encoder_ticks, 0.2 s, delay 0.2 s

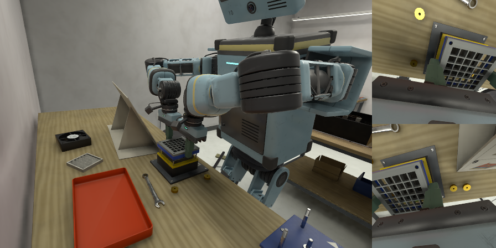R joints 94 38 -100 124 78 -78 80, 331 -121 97, -2 5 -100, 14 -99 -6, 0. L joints 103 16 -109 118 -98 71 -68, 311 16 97, 1 -5 -100, 15 -99 5, 0. Torso joints 504. Base. Camera 621 542 432, -45 -82 -34, -89 46 8
3120,2480,907,3464,2939,1158,2956,0,3218,2234,812,3393,928,2852,1269,0,504,0,0,2048

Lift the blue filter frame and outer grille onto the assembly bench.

3128,2482,921,3473,2956,1155,2957,0,3227,2236,826,3400,939,2853,1269,0,504,0,0,2048
